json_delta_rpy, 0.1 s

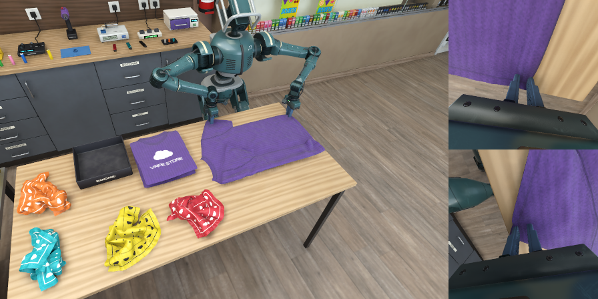R 254 -244 14, 0 -1 -100, 100 -2 0, 17. L 386 257 14, 1 -1 -100, -100 2 -1, 15. Base. Camera 1427 -804 1102, -60 35 -72, 44 89 6

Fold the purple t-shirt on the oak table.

{"right": {"position": {"x": 0.3, "y": -0.6, "z": 0.0}, "rotation": {"roll": 0.1, "pitch": -0.1, "yaw": 0.0}, "grip": 0.12}, "left": {"position": {"x": 1.5, "y": 0.1, "z": 0.0}, "rotation": {"roll": 0.0, "pitch": -0.3, "yaw": 0.0}, "grip": 0.11}}
